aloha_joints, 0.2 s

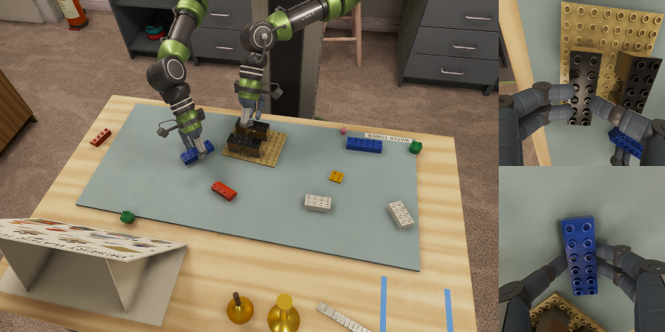R joints -2 -3 83 34 -55 120, 476 -159 33, 0 0 -100, -67 -75 0, 30, tips 0 -24 145, 12 23 147, -12 24 146. L joints -47 -9 95 -32 -56 -128, 375 -16 71, 4 0 -100, 99 -10 4, 14, tips 0 16 129, 12 -15 131, -12 -16 131. Torso joints 728. Base. Camera 1065 198 816, -57 -20 -80, -24 97 -6
[-0.816, -0.163, 1.663, -0.560, -0.983, -2.234, 0.11, 0.000, 0.016, 0.129, 0.012, -0.015, 0.131, -0.012, -0.016, 0.131, -0.030, -0.055, 1.451, 0.598, -0.962, 2.089, 0.24, 0.000, -0.024, 0.145, 0.012, 0.023, 0.147, -0.012, 0.024, 0.146, 0.728, 0.000, 0.000, 0.000]

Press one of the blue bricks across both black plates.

[-0.808, -0.155, 1.657, -0.537, -0.991, -2.254, 0.07, 0.000, 0.011, 0.127, 0.012, -0.012, 0.129, -0.012, -0.012, 0.129, -0.030, -0.059, 1.476, 0.591, -0.978, 2.102, 0.21, 0.000, -0.024, 0.146, 0.012, 0.021, 0.147, -0.012, 0.021, 0.146, 0.728, 0.000, 0.000, 0.000]
